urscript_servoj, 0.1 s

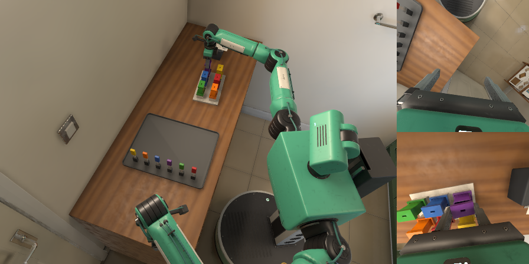R joints 93 104 -88 74 -92 96 -9, 306 -843 945, -2 1 -100, -34 -94 0, 51. L joints 109 29 -92 87 106 -98 59, 617 117 1093, 0 0 -100, 0 100 0, 110. Torso joints 570. Base. Camera 558 349 2052, -11 -54 -84, -99 11 6
servoj([1.6249, 1.8073, -1.5370, 1.2962, -1.6109, 1.6685, -0.1648]) # right
rq_move(136) # right
servoj([1.9000, 0.5004, -1.6042, 1.5222, 1.8539, -1.7074, 1.0370]) # left
rq_move(0) # left
set_torso([0.570])
set_base([0.000, 0.000, 0.0000])

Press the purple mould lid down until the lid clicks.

servoj([1.6194, 1.8089, -1.5478, 1.2967, -1.6044, 1.6509, -0.1650]) # right
rq_move(159) # right
